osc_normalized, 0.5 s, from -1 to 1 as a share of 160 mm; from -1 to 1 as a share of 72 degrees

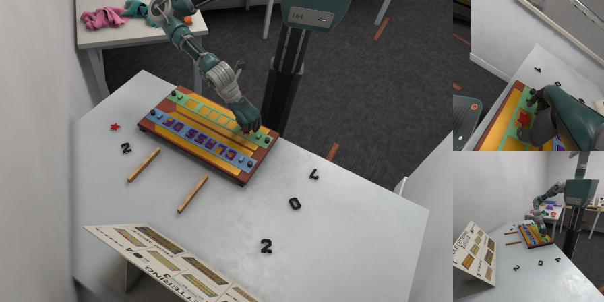R 306 -113 31, -9 4 -100, 37 93 0, 31, tips 15 16 124, 15 78 126, 7 44 74, -10 40 66, -22 39 60. Base. Camera 1084 -85 886, -60 -7 -79, -20 98 6

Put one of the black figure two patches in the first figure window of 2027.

[0.420, 0.138, 0.163, -0.005, -0.008, -0.104, 0.33, 0.000, 0.000, 0.000, 0.000, 0.000, 0.000, 0.000, 0.000, 0.000, 0.000, 0.000, 0.000, 0.000, 0.000, 0.000, 0.000, 0.000, 0.000]
